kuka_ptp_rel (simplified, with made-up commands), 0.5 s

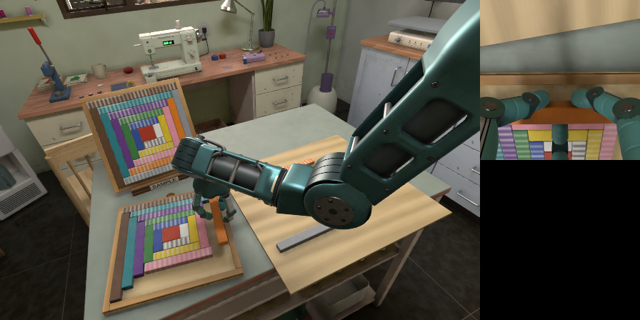R joints -24 17 78 -39 -87 -101, 483 102 65, -1 0 -100, -56 83 1, 30, tips 0 -22 152, 20 11 152, -21 12 152. Torso joints 789. Base. Camera 73 330 583, 64 -48 -60, -64 -76 -7

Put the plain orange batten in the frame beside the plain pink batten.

PTP_REL {A1 -0.32, A2 0.54, A3 -6.98, A4 -0.73, A5 5.14, A6 4.57}
GRIP(14.7)
